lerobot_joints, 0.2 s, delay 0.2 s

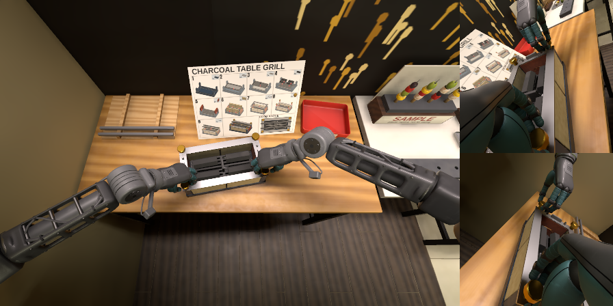R joints 60 48 -88 97 99 -45 -54, 463 -119 130, 0 2 -100, 2 100 2, 32, tips 14 23 124, 23 70 126, 6 71 126, -10 40 66. L joints 21 58 -53 120 51 -45 -1, 407 153 130, 1 -2 -100, -59 80 -2, 32, tips 15 -23 124, 24 -70 125, 6 -71 126, -10 -41 66. Torso joints 723. Base. Head 1 66. Camera 219 1 824, 40 0 -91, 1 -100 0
{"right_j1.pos": 60.1, "right_j2.pos": 48.4, "right_j3.pos": -87.8, "right_j4.pos": 97.0, "right_j5.pos": 98.6, "right_j6.pos": -45.4, "right_j7.pos": -54.2, "right_grip.pos": 34, "right_thumb_x.pos": 14.4, "right_thumb_y.pos": 23.0, "right_thumb_z.pos": 124.0, "right_index_x.pos": 23.4, "right_index_y.pos": 69.9, "right_index_z.pos": 125.5, "right_middle_x.pos": 6.4, "right_middle_y.pos": 70.7, "right_middle_z.pos": 125.8, "right_ring_x.pos": -9.9, "right_ring_y.pos": 39.9, "right_ring_z.pos": 65.8, "left_j1.pos": 20.9, "left_j2.pos": 58.2, "left_j3.pos": -53.0, "left_j4.pos": 119.8, "left_j5.pos": 51.4, "left_j6.pos": -45.0, "left_j7.pos": -1.5, "left_grip.pos": 33, "left_thumb_x.pos": 14.9, "left_thumb_y.pos": -23.5, "left_thumb_z.pos": 124.0, "left_index_x.pos": 23.8, "left_index_y.pos": -69.9, "left_index_z.pos": 125.2, "left_middle_x.pos": 6.5, "left_middle_y.pos": -70.7, "left_middle_z.pos": 125.5, "left_ring_x.pos": -10.3, "left_ring_y.pos": -40.5, "left_ring_z.pos": 66.2, "t1.pos": 723.3, "forward.pos": 0.0, "left.pos": 0.0, "turn_left.pos": 0.0, "pan.pos": 0.6, "tilt.pos": 66.1}

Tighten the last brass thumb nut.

{"right_j1.pos": 62.2, "right_j2.pos": 35.2, "right_j3.pos": -85.4, "right_j4.pos": 79.0, "right_j5.pos": 109.3, "right_j6.pos": -75.5, "right_j7.pos": -97.0, "right_grip.pos": 34, "right_thumb_x.pos": 14.5, "right_thumb_y.pos": 22.9, "right_thumb_z.pos": 124.1, "right_index_x.pos": 23.4, "right_index_y.pos": 69.8, "right_index_z.pos": 125.5, "right_middle_x.pos": 6.4, "right_middle_y.pos": 69.9, "right_middle_z.pos": 125.8, "right_ring_x.pos": -9.9, "right_ring_y.pos": 40.1, "right_ring_z.pos": 65.6, "left_j1.pos": 4.1, "left_j2.pos": 44.4, "left_j3.pos": -42.0, "left_j4.pos": 127.1, "left_j5.pos": 7.1, "left_j6.pos": -68.6, "left_j7.pos": 48.1, "left_grip.pos": 33, "left_thumb_x.pos": 15.0, "left_thumb_y.pos": -23.4, "left_thumb_z.pos": 124.0, "left_index_x.pos": 23.8, "left_index_y.pos": -69.5, "left_index_z.pos": 125.1, "left_middle_x.pos": 6.5, "left_middle_y.pos": -70.8, "left_middle_z.pos": 125.5, "left_ring_x.pos": -10.4, "left_ring_y.pos": -40.8, "left_ring_z.pos": 65.5, "t1.pos": 722.8, "forward.pos": 0.1, "left.pos": 0.0, "turn_left.pos": 0.0, "pan.pos": 0.7, "tilt.pos": 66.1}
